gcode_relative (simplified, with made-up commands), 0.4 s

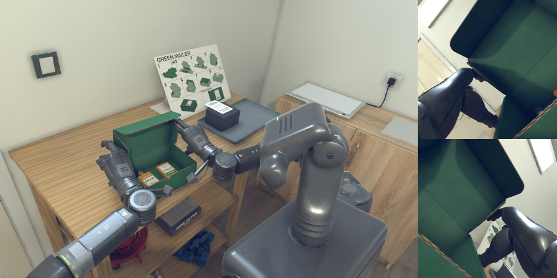R 608 -130 970, 85 -14 -51, 53 19 82, 96, tips 15 -12 123, 21 97 126, 6 106 125, -10 40 66, -21 39 60. L 611 131 970, 85 12 -51, -53 20 -83, 96, tips 15 12 123, 21 -99 126, 6 -107 125, -10 -41 66, -22 -39 59. Base. Camera -41 363 1531, 59 -58 -56, -65 -75 9

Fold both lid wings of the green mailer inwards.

T1 G91 G1 X-13.4 Y-0.4 Z-8.6 A-0.5 B1.0 C12.9 S96.0
T1 M100 (index) 2.4 1.3 0.0
T2 G91 G1 X-14.2 Y0.8 Z-8.5 A0.7 B1.3 C-12.7 S96.0
T2 M100 (index) 1.3 1.1 0.3
